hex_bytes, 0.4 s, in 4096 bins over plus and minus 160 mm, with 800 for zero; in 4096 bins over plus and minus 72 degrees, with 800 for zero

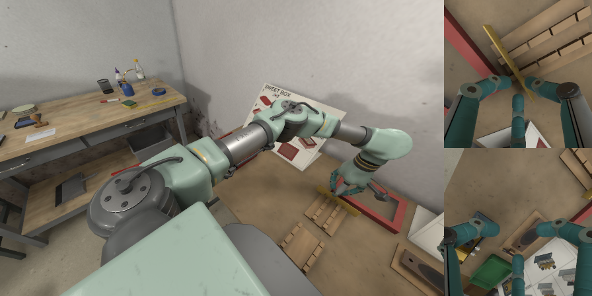R 466 371 26, 0 100 0, 67 0 75, 53, tips 0 -35 136, 30 18 136, -30 17 136. L 434 501 295, 0 100 0, -78 0 -62, 22, tips 0 19 146, 17 -9 147, -17 -9 147. Base. Head 52 43. Camera 1410, 0 69 73, 100 0 0

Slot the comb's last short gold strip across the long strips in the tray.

8008008008008008009FC8008008008008008008008008007FC8008EE800800800D7C800800800800800800800800800800800800800800
